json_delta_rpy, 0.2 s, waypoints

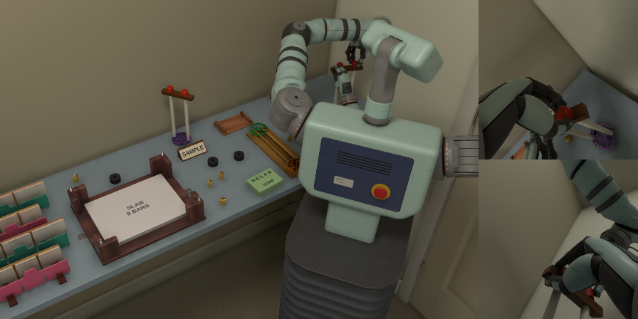R 562 212 198, 82 57 0, 0 0 100, 2, tips 13 29 104, 13 48 106, 6 38 52. L 600 150 221, 0 0 -100, -61 -79 0, 17, tips 13 -26 103, 20 -56 105, 5 -55 104. Base. Camera -1104 -79 1221, 70 28 -66, 37 -93 0

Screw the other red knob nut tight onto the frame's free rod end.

{"right": {"position": {"x": 0.3, "y": -0.3, "z": -0.8}, "rotation": {"roll": -0.1, "pitch": 0.1, "yaw": 0.0}, "grip": 0.00, "thumb": {"thumb_x": 4.2, "thumb_y": 29.3, "thumb_z": -14.1}, "index": {"index_x": 7.9, "index_y": -34.7, "index_z": -21.9}, "middle": {"middle_x": 0.0, "middle_y": 0.0, "middle_z": -0.1}}, "left": {"position": {"x": 0.1, "y": 0.7, "z": -0.3}, "rotation": {"roll": 0.0, "pitch": 0.0, "yaw": -24.8}, "grip": 0.02, "thumb": {"thumb_x": 0.0, "thumb_y": -10.4, "thumb_z": -2.5}, "index": {"index_x": -1.0, "index_y": 6.0, "index_z": -1.5}, "middle": {"middle_x": 0.0, "middle_y": 5.0, "middle_z": -1.5}}, "base": {"forward": 0.0, "left": -0.1, "turn_left": 0.0}}
